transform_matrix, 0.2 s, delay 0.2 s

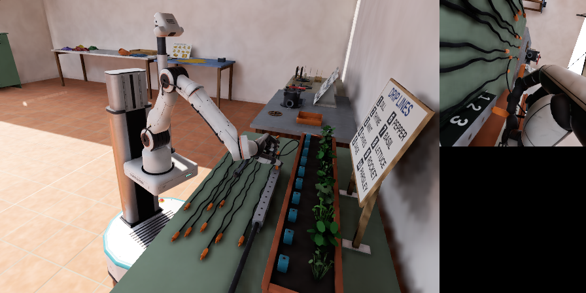R 637 258 879, 58 67 -45, -75 66 1, 0, tips 26 56 154, 33 74 156, 9 64 89, -14 61 79, -31 60 72. Base. Camera 1108 -687 1420, -60 68 -43, 74 67 3
matrix: -0.307 -0.753 0.582 0.637 -0.336 0.658 0.674 0.258 -0.891 0.012 -0.455 0.879; gripper: 0.000; thumb: 0.026 0.056 0.154; index: 0.033 0.074 0.156; middle: 0.009 0.064 0.089; ring: -0.014 0.061 0.079; little: -0.031 0.060 0.072
base: 0.000 0.000 0.000

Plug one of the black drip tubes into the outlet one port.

matrix: -0.243 -0.857 0.454 0.635 -0.387 0.515 0.765 0.257 -0.890 0.010 -0.457 0.869; thumb: 0.026 0.070 0.147; index: 0.029 0.062 0.149; ring: -0.014 0.060 0.080; little: -0.030 0.059 0.073
